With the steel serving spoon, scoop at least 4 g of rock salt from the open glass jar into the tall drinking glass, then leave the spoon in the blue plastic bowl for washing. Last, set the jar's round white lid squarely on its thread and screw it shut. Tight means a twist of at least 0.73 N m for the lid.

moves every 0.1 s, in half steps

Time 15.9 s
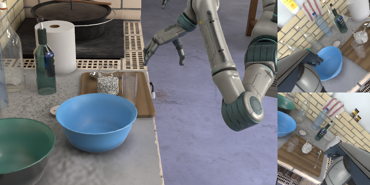C527 R541605636500600500400500506093t515490622i521603619m504605623r487605619l472601598e631569694 L525624551499600501600501493093t515510622i521397619m504395623r487394619l472398598e575635488

Rt502501500i500499500m500499500r500499500l500499500
Rt500516500i500491503m500486501r499499500l500489505
Rt498522502m500479502r499487503l497490505
Rt498526502i500494502m499483502r498479504l494488505
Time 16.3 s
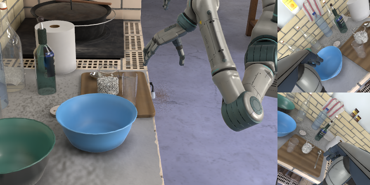C527 R541605636500600500400500506070t514507623i521596621m504589625r486598621l470592603e631569694 L525624551499600501600501493093t515510622i521397619m504395623r487394619l472398598e575635488

Rt500521500m500479498r497479503l497482504
Rm500480496r499479501l498482504
Rt501508499m501480495r501479499l502483502
Rt501506498m501481493r502480497l505484500
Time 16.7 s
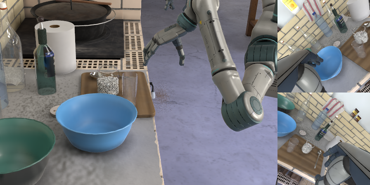C527 R541605636500600500400500506040t515525623i521595622m504565621r485570623l468571607e631569694 L525624551499600501600501493093t515510622i521397619m504395623r487394619l472398598e575635488

Rt500504499m501482492r503480495l506484499
Rt500502499m501483490r503481494l506485497
Rm500484489r503482492l506485496
Rm500485488r502482490l506485494
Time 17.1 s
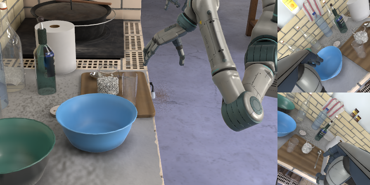C527 R541605636500600500400500506026t515528622i521595622m505543608r489546615l476551604e631569694 L525624551499600501600501493093t515510622i521397619m504395623r487394619l472398598e575635488

Rm500487487r502483489l506486493
Rm501488486r502485488l505487492
R494504503m500490486r502490490l504490492
R485512508500498500500m500494488r501494492l504493493
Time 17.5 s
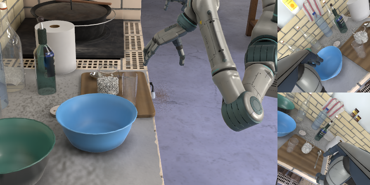C527 R541605637500600500400500506019t515528622i521595622m505528591r492528601l480535594e631570694 L525624550499600501600501493093t515510622i521397619m504395623r487394619l472398598e575635488

R466526515500494500500m500497491r500497494l503496494
R446540525500490500500m500500493r500498494l503497495
R431550533500488500500m500501493r500498494l503497495e455532516
R424554536500488500500m500501494r500498494l503498495e449538517
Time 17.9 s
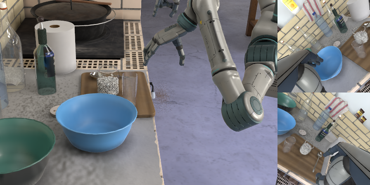C527 R528614643500600500400500499018t515527622i521595622m505527581r492525593l481531589e624574697 L525624551499600501600501493093t515510622i521397619m504395623r487394619l472398598e575635488

R424556536500488500500m500501493r500499494l503498495e450540513
R424556536500488502500m500501494r500499494l503499495e450542509
R424554536500488502500r500500494l503499495e453542506
R422556536500488502500r500500494l503499495e449544501
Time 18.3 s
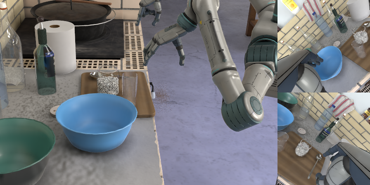C527 R514625650500600500400500491019t515528622i521595622m505528574r492524586l481529584e613583699 L525624551499600501600501493093t515510622i521397619m504395623r487394619l472398598e575635488

R422556536500488502500r500500494l503499494e450546499
R424554536500488502500r500500494l503499494e448548495
R424554536500488500500r500501494l503500494
R424556536500488500500r499501494l502500494
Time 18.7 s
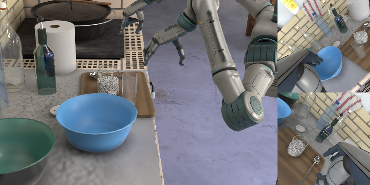C527 R497637658501600500402501481019t515528622i521595622m505529574r493524578l482528577e601593697 L525624551499600500600501493093t515510622i521397619m504395623r487394619l472398598e575635488

R427558530500490502500r499501494l502500494
R432562527500490502500r499502494l502500494
R438568522500492502500r499502495l502500494
R445572517500494502500l502501494e456562468
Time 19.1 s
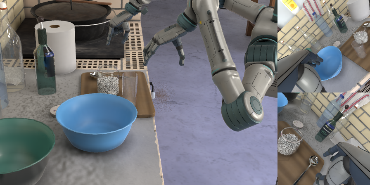C527 R482652664501600500403501474019t515528622i521595622m505529574r492525570l482528570e590605691 L525624551499600500600501493093t515510622i521397619m504395623r487394619l472398598e575635488

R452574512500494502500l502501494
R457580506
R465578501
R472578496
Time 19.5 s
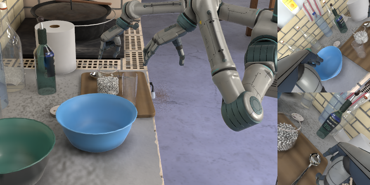C527 R473671665501600500404501471019t515528622i521595622m505529574r492526566l481528567e582617682 L525624551499600500600501493093t515510622i521397619m504395623r487394619l472398598e575635488

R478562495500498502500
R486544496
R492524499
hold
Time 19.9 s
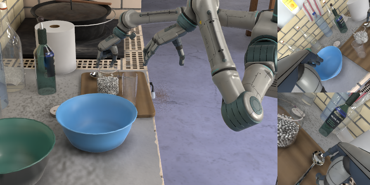C527 R470679665500600499404500471019t515528622i521595622m505529574r492526566l481528567e579624676 L525624551499600500600501493093t515510622i521397619m504395623r487394619l472398598e575635488

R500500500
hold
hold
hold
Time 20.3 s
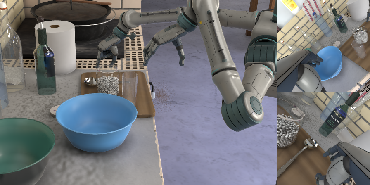C527 R470679665500600500404500471019t515528622i521595622m505529574r492526566l481529567e579624676 L525624551499600501600501493093t515510622i521397619m504395623r487394619l472398598e575635488

hold
hold
R500500498
R498500486500504500500
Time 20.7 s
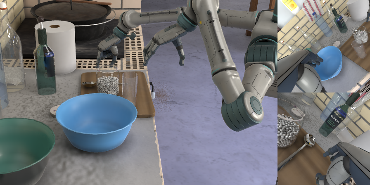C527 R470679664500600500404500471019t515528622i521595622m505529574r492526566l481528567e579624676 L525624551499600501600501493093t515510622i521397619m504395623r487394619l472398598e575635488

R496502469502506500500
R493502447502508500500
R491504434500512500500
R489504430500514500500
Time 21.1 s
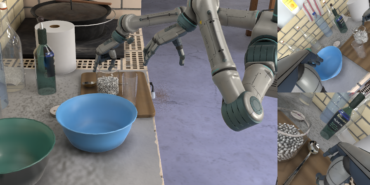C527 R468680652500600500402500478019t515528622i521595622m505529574r492526566l481528567e577622672 L525624551499600501600501493093t515510622i521397619m504395623r487394619l472398598e575635488

R491508434500512500500e487502464
R494522455500508500500
R499536478500506500500
R503536496500508500500
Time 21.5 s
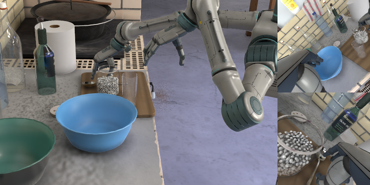C527 R468685644500600500401500485019t515528622i521595622m505529574r492526566l481529567e576623666 L525624550499600501600501493093t515510622i521397619m504395623r487394619l472398598e575635488

R507530505500510500500
R518518519500520500500
R525506526500528500500
R530500532500532500500
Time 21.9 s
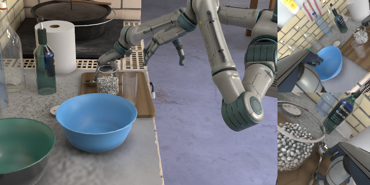C527 R471688648500600500400500501019t515528622i521595622m505529574r492526566l481528567e577619671 L525624551499600501600501493093t515510622i521397619m504395623r487394619l472398598e575635488

R534500533500534500500e512456528
R534500533500534500500e515460524
R532500533500534500500
R530500530500534498500
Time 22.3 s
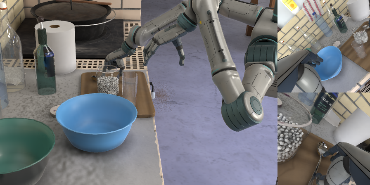C527 R478688655499600500403499526019t515528622i521595622m505529574r492526566l481528567e580610676 L525624551499600501600501493093t515510622i521397619m504395623r487394619l472398598e575635488

R527500522498534498500
R526500514500534500500
R525500509500534500500
R522500503500532500500
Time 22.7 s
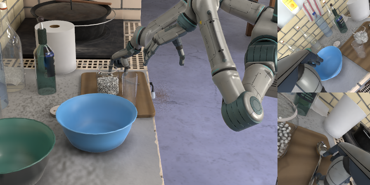C527 R484688658499600500413500550019t515528622i521595622m505529574r492526566l481529567e581603674 L525624550499600501600501493093t515510622i521397619m504395623r487394619l472398598e575635488

R521500497500532498500e497488481
R521500493500532498500e497490479
R519500493500530500500e497490477
R519500493502530500500e495492475
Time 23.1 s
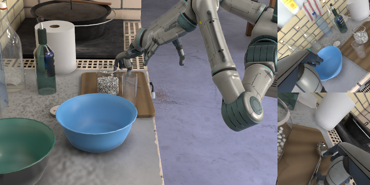C527 R489688657499600500427500569019t515528622i521595622m505529574r492526566l481529567e581600670 L525625551499600501600501493093t515510622i521397619m504395623r487394619l472398598e575635488

R521500493500532498500
R521500493500532498500
R519498493500530500500
R513490494500520500500
